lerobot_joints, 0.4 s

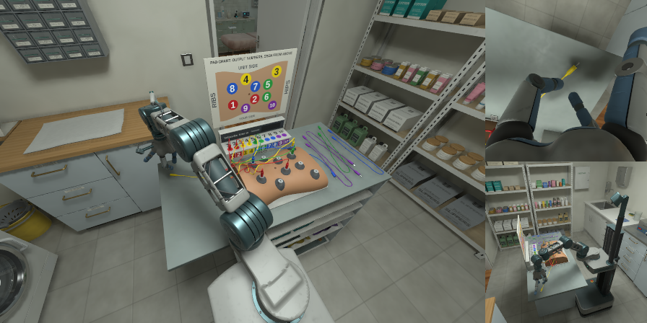R joints -13 -9 43 62 0 75 49, 676 221 970, 0 0 -100, 89 -46 0, 20, tips 0 -20 158, 124 0 138, 0 20 157, -124 0 138. Torso joints 595. Base. Camera 15 133 1569, 65 -27 -71, -38 -93 0
{"j1.pos": -12.7, "j2.pos": -9.2, "j3.pos": 43.1, "j4.pos": 62.4, "j5.pos": -0.2, "j6.pos": 74.6, "j7.pos": 49.3, "grip.pos": 13, "thumb_x.pos": 0.0, "thumb_y.pos": -19.5, "thumb_z.pos": 157.6, "index_x.pos": 123.8, "index_y.pos": 0.0, "index_z.pos": 138.3, "middle_x.pos": 0.0, "middle_y.pos": 19.7, "middle_z.pos": 157.3, "ring_x.pos": -123.8, "ring_y.pos": 0.0, "ring_z.pos": 138.4, "t1.pos": 595.0, "forward.pos": 0.0, "left.pos": 0.0, "turn_left.pos": 0.0}

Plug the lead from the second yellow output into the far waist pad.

{"j1.pos": -13.5, "j2.pos": -9.5, "j3.pos": 46.8, "j4.pos": 62.0, "j5.pos": 0.9, "j6.pos": 71.0, "j7.pos": 49.3, "grip.pos": 12, "thumb_x.pos": 0.0, "thumb_y.pos": -19.6, "thumb_z.pos": 157.6, "index_x.pos": 124.1, "index_y.pos": 0.0, "index_z.pos": 138.0, "middle_x.pos": 0.0, "middle_y.pos": 19.5, "middle_z.pos": 157.3, "ring_x.pos": -123.5, "ring_y.pos": 0.0, "ring_z.pos": 138.2, "t1.pos": 595.0, "forward.pos": 0.1, "left.pos": 0.0, "turn_left.pos": 0.0}
